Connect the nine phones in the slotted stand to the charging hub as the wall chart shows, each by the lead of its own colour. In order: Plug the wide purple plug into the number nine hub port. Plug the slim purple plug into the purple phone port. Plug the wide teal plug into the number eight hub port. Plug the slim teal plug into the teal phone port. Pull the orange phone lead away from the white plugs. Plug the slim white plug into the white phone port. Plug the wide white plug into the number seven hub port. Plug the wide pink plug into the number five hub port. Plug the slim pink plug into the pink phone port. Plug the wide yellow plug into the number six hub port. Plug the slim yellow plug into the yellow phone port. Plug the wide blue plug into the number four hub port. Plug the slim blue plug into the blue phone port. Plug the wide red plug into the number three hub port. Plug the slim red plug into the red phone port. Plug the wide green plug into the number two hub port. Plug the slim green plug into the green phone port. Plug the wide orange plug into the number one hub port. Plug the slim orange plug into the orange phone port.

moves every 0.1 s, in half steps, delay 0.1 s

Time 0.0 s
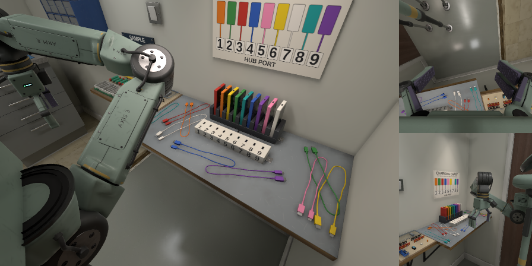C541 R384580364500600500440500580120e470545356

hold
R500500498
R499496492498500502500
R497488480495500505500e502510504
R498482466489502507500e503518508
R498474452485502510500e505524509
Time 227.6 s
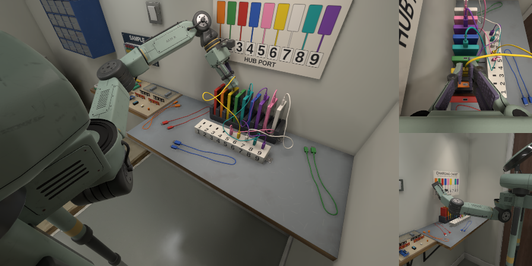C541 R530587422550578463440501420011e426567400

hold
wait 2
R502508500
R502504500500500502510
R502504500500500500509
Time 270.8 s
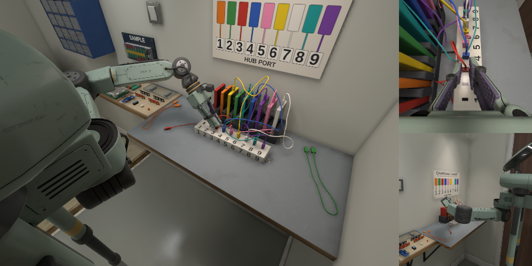C541 R511617398552576462441500419016e395569388

R500500500500500500500
R498496500
R485484510
R471468522500500502500
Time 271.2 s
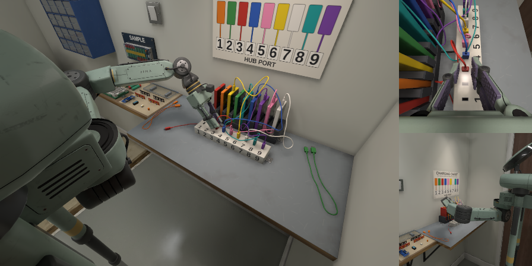C541 R511617398552576462440500420025e395569388

R463454529505500507500
R465446527512498515500e500438484
R470436520517496524500e510416481
R471428514520492530500e516430486
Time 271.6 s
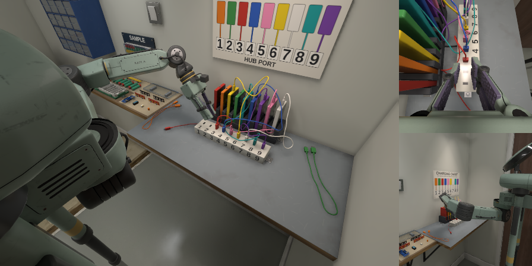C541 R503606404546582467441500419024e394558384

R471436510517484526500e504456485
R465454508513474521526e490476483
R442486507511464523500e471492475
R418514508511456527500e457484459
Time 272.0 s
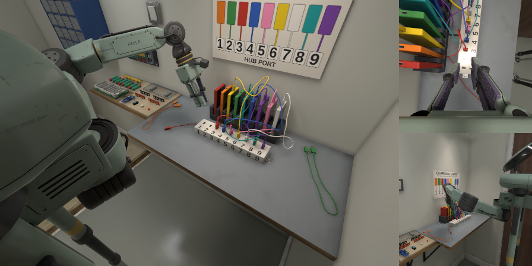C541 R497594406535592481451501413025e394551382

R403542510510452529500e448498458
R397558511506452530500e451504460
R401566511504456528500
R414562507503462524500
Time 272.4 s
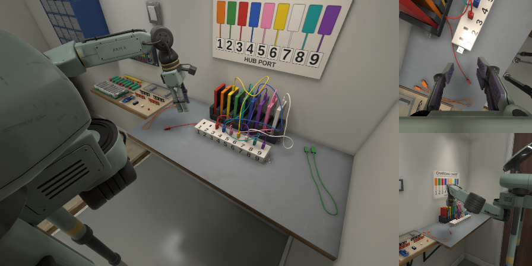C541 R478602408519598497483500401050e384551373

R434556504501468522500
R452550504498474518500
R474540503500480514500
R488528502501488508500e503508508
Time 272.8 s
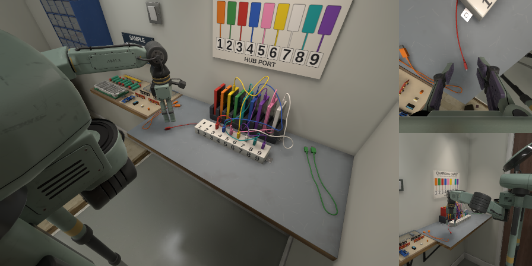C541 R463614409503600501508500400050e380549368

R496514499501494504500e501512508
hold
hold
hold
